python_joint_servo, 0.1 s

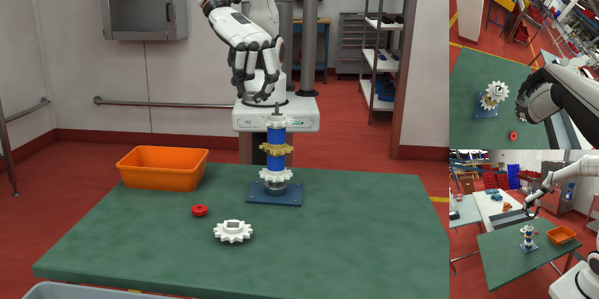R joints 16 11 98 18 75 -107, 604 -18 287, -1 0 -100, 58 82 -1, 35, tips 21 39 176, 33 95 178, 8 95 177, -14 60 80, -31 60 72. Torso joints 577. Base. Camera 1603 39 517, -93 -11 -35, -11 99 -2
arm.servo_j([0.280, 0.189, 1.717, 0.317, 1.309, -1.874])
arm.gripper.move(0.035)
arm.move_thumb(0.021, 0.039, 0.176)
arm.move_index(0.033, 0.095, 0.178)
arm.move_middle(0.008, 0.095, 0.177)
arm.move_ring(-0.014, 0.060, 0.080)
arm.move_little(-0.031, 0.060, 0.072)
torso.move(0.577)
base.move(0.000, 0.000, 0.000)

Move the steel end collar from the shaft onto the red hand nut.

arm.servo_j([0.322, 0.302, 1.658, 0.344, 1.282, -1.940])
arm.gripper.move(0.020)
arm.move_thumb(0.023, 0.061, 0.170)
arm.move_index(0.032, 0.083, 0.175)
arm.move_middle(0.008, 0.085, 0.174)
arm.move_little(-0.031, 0.059, 0.072)
